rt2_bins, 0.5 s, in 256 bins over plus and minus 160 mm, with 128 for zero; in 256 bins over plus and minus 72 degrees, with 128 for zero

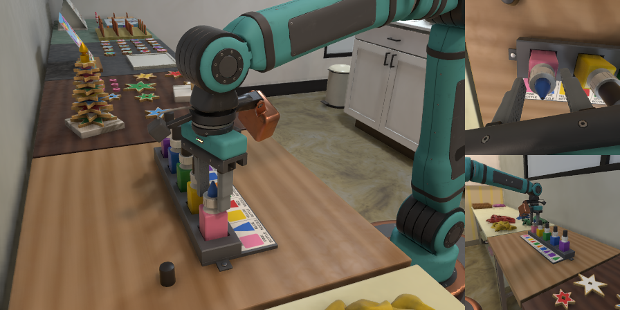R 676 266 104, 0 0 -100, 53 -85 0, 47. Base. Camera 717 821 454, -11 -89 -44, -99 12 2

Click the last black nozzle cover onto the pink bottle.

0 128 128 185 128 128 147 146 128 128 128
